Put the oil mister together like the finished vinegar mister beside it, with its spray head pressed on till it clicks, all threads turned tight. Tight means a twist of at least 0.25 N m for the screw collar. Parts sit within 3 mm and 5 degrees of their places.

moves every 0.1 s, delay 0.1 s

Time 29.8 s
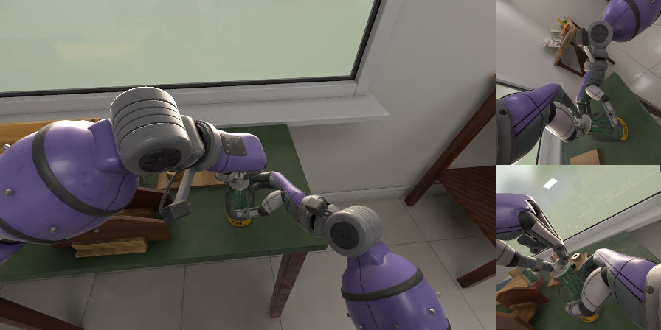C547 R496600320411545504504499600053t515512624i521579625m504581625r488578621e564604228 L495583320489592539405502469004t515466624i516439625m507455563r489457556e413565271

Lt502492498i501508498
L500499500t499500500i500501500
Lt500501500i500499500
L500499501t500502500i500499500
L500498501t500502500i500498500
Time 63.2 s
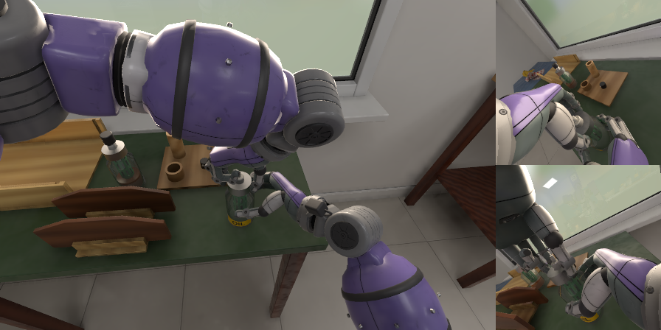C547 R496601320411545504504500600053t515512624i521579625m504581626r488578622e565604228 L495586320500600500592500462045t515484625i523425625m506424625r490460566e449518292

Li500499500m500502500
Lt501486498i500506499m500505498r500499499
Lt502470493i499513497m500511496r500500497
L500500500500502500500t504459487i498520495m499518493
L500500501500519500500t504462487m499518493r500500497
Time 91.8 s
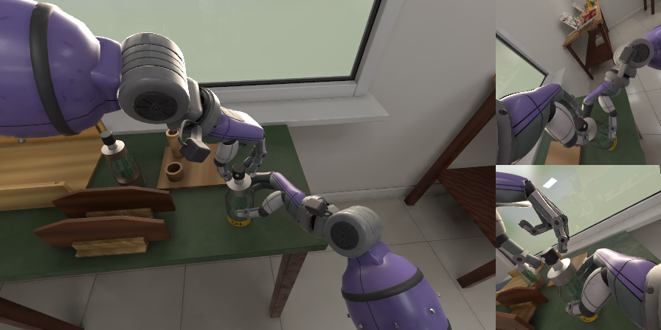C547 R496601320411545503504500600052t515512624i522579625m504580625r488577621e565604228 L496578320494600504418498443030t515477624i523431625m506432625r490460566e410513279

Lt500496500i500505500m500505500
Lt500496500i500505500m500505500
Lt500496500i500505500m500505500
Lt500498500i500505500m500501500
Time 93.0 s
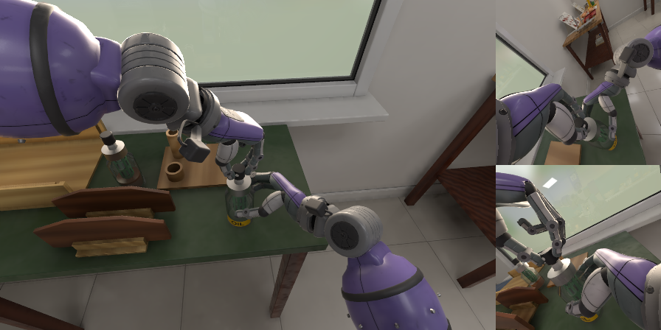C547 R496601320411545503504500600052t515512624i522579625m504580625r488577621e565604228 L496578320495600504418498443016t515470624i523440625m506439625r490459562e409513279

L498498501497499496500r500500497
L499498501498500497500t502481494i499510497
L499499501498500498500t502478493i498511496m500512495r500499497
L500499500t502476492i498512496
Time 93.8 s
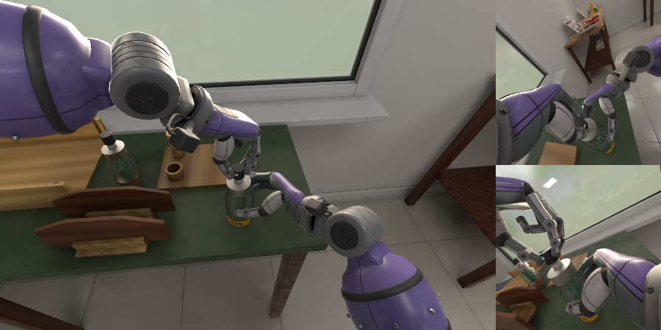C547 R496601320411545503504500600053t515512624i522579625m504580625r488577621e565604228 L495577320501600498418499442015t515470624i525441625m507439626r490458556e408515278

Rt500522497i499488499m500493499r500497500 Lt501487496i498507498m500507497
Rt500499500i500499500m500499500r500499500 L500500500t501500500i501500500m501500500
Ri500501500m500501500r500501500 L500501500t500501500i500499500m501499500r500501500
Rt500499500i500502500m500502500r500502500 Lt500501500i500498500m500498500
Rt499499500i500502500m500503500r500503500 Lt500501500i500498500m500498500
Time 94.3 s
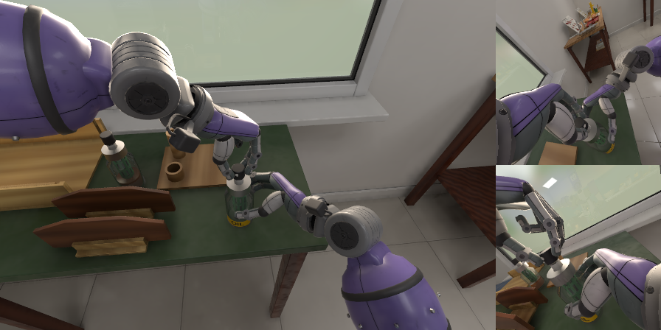C547 R496601320411545503504500600057t516509624i522581626m504581626r488578621e565604228 L495577320501600498418500442019t515472624i525439626m507438626r490458556e408515278

Rt499499500i500503500m500503500r500503500 L500500500t500502500i500497500m500497500
Rt499493500i500508500m500508500r500508500 L500499500t500508500i500490500m500490500r500501504
R501499500t500490500i500513500m500512500r500513500 L500497500t500513500i499485500m500487500r500501505
R508497500t500487500i499514500m500516500r500517500 L500492500t500516500i499482500m500484500r500500507
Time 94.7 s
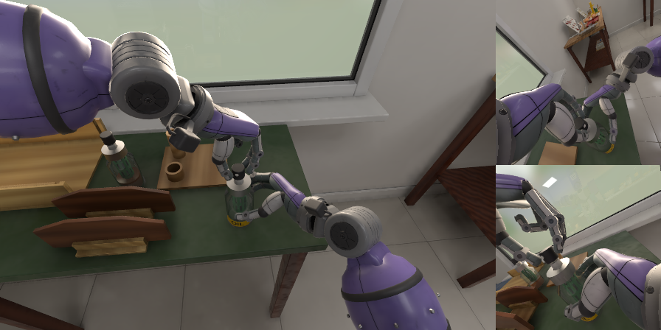C547 R496601320411545503504500600067t515505624i522587626m504588626r488584621e565604228 L495577320501600498418499442030t515477624i525433626m507431626r490459558e408515278

R516494499t500486499i499513499m500516499r500517500 L499485500t500517500i499482500m500484500r500500506
R526490499r500510500 L497476500t500518500i500483499m500483499
R534485499i500505499m500504499r500506500 L494469499501500500500t500512499i500488499m500487499e495484492
R538479499 L487469498504500503500t500506500r500500501e492480488
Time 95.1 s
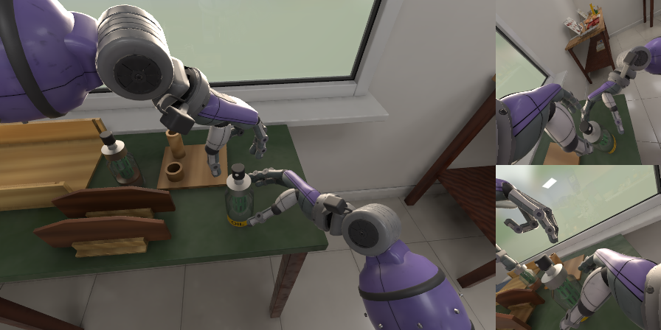C547 R504598320411545503504500600096t515490623i521602625m504605625r488603622e570603227 L495569320501600498418500442072t515497625i524410625m507410626r490460565e407513277

R537474498m500499500 L479473497508500506500e487483484
R536469499i500501500 L469479497511500508500r500500501e480486478
R533468499 L462485496513500509500e478488474
R525473499 L461489496513500509500
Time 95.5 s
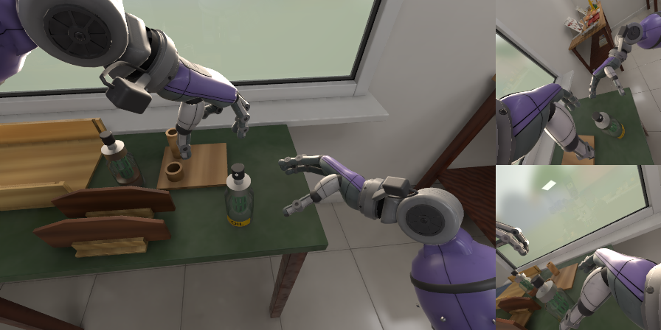C547 R520587319411545503504500600096t515489623i521604625m504604625r488604622e582598228 L484559319492599511418500442080t515501625i524406625m507406625r490460566e401506270

R516482499 L464490496512500509500
R508491500 L471493497509500507500
L480495498506500505500
L489498499503500503500
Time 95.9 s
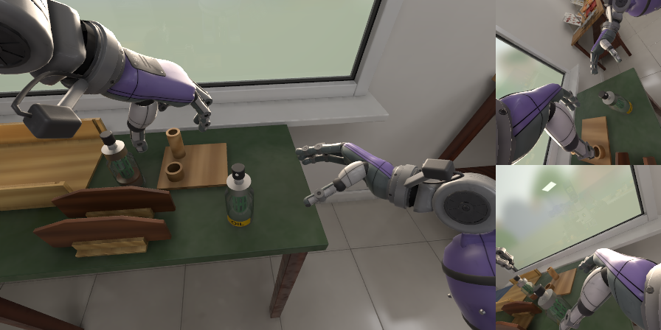C547 R526580319411545503504500600096t515489623i521604625m504604625r488604622e589595230 L470555319482595527418501442080t515501625i524406625m507405625r490460566e392504259

R500500501 L497499500
hold
hold
hold
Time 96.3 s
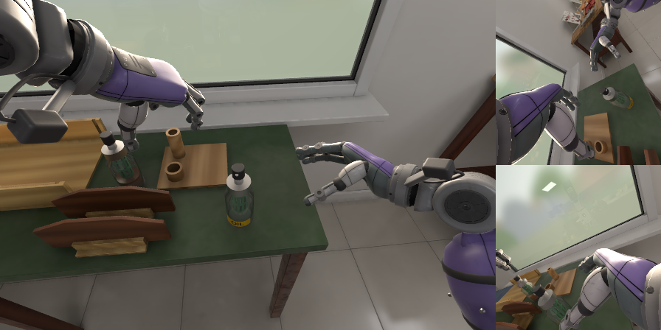C547 R526580319411545503504500600096t515489623i521604625m504604625r488604622e589595230 L468555318480594528418500442080t515501625i524406625m507405625r490460566e391504257

hold
hold
hold
hold
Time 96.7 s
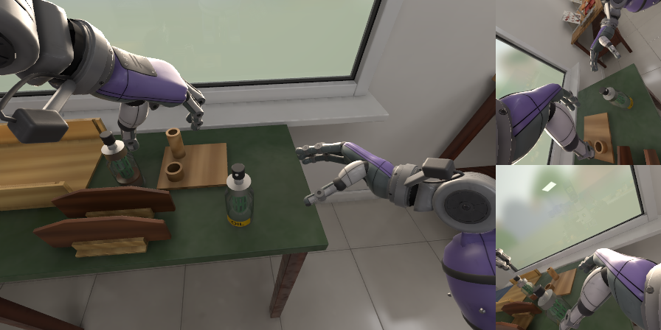C547 R526580319411545503504500600096t515489623i521604625m504604625r488604622e589595230 L468555318480594528418500442080t515501625i524406625m507405625r490460566e391504257

hold
hold
hold
hold
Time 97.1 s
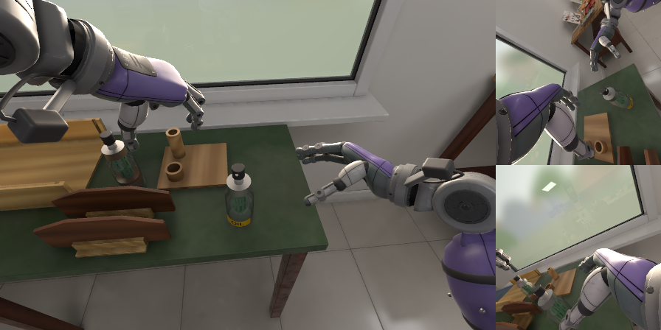C547 R526580319411545503504500600096t515489623i521604625m504604625r488604622e589595230 L468555319480594528418500442080t515501625i524406625m507405625r490460566e391504257

done
